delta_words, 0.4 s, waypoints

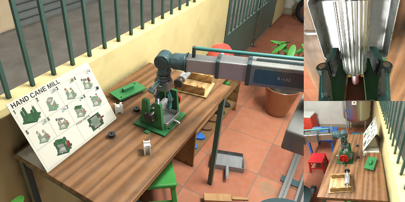R 53 804 1196, 1 100 0, -83 1 55, 54. Camera 883, 0 55 84, 100 0 0

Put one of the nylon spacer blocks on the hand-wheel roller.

R left 7 up 71 away 1 cw 2
